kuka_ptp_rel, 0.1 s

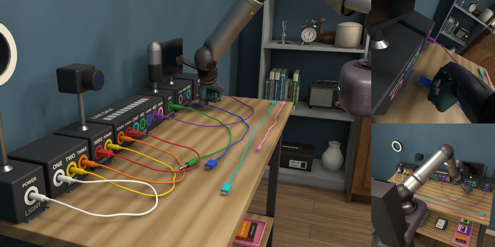R joints 29 66 16 81 97 -46 -37, 596 -281 805, 20 -2 -98, -10 -100 0, 0, tips 18 38 105, 19 54 107, 6 43 65, -9 40 58, -21 40 52. Torso joints 727. Base. Camera 184 998 1196, 33 -89 -32, -94 -35 0

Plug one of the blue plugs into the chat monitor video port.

PTP_REL {A1 0.38, A2 -0.93, A3 0.26, A4 0.68, A5 -0.05, A6 0.46, A7 -0.96}
